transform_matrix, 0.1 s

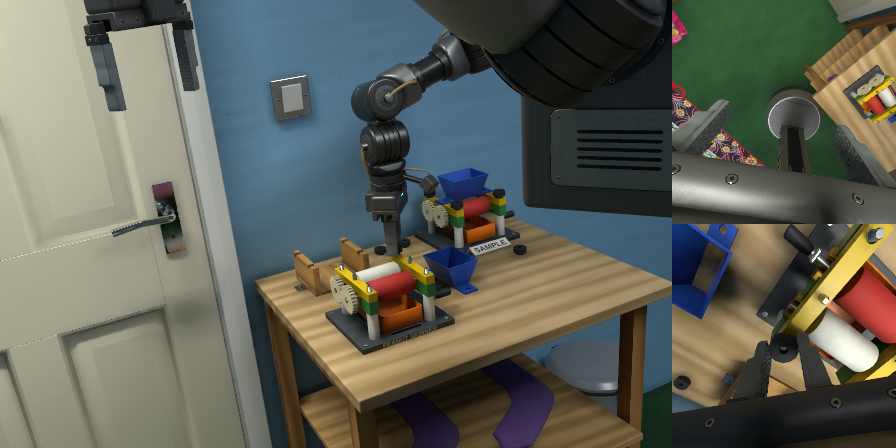R 522 -264 120, 0 0 -100, -26 96 0, 29. L 556 225 518, 0 0 -100, 0 -100 0, 110. Base. Camera -55 778 611, 53 -78 -34, -84 -52 -12
right matrix: -0.965 -0.264 0.002 0.522 -0.264 0.965 -0.001 -0.264 -0.002 -0.002 -1.000 0.120; gripper: 0.029
left matrix: 1.000 0.000 -0.001 0.556 0.000 -1.000 0.000 0.225 -0.001 0.000 -1.000 0.518; gripper: 0.110
base: 0.000 0.000 0.000

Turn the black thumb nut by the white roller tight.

right matrix: -0.968 -0.250 0.001 0.522 -0.250 0.968 -0.001 -0.263 0.000 -0.001 -1.000 0.120; gripper: 0.042
left matrix: 1.000 0.000 0.000 0.556 0.000 -1.000 -0.001 0.225 0.000 0.001 -1.000 0.518
